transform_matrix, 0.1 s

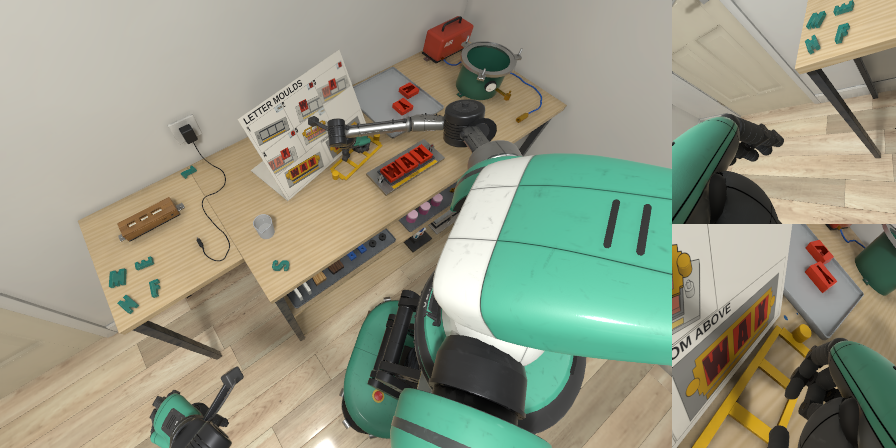R 445 -495 852, -1 0 -100, -24 -97 0, 14, tips 17 26 106, 17 67 108, 6 44 74, -10 40 66, -22 39 59. L 470 332 970, 0 1 -100, -100 0 0, 96, tips 15 12 123, 21 -106 124, 4 -106 125, -13 -107 122, -28 -104 102. Base. Camera 210 215 1713, 19 -44 -88, -93 -37 -1
right matrix: 0.970 -0.244 -0.006 0.445 -0.244 -0.970 -0.002 -0.495 -0.005 0.003 -1.000 0.852; gripper: 0.014; thumb: 0.017 0.026 0.106; index: 0.017 0.067 0.108; middle: 0.006 0.044 0.074; ring: -0.010 0.040 0.066; little: -0.022 0.039 0.059
left matrix: 0.000 -1.000 0.000 0.470 -1.000 0.000 0.005 0.332 -0.005 0.000 -1.000 0.970; gripper: 0.096; thumb: 0.015 0.012 0.123; index: 0.021 -0.106 0.124; middle: 0.004 -0.106 0.125; ring: -0.013 -0.107 0.122; little: -0.028 -0.104 0.102
base: 0.000 0.000 0.000

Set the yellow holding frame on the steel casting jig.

right matrix: 0.966 -0.260 -0.005 0.445 -0.260 -0.966 -0.002 -0.495 -0.005 0.003 -1.000 0.840; gripper: 0.013; ring: -0.010 0.040 0.067; little: -0.021 0.040 0.059
left matrix: -0.001 -1.000 0.001 0.469 -1.000 0.001 0.005 0.332 -0.005 -0.001 -1.000 0.971
